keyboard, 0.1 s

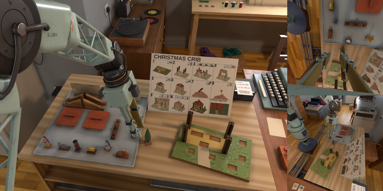R -39 733 616, 26 96 -9, 21 4 98, 42. Base. Camera 888, -1 67 74, 100 2 0

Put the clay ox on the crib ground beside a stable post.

> a16 f8 s7 i1 q1 j3
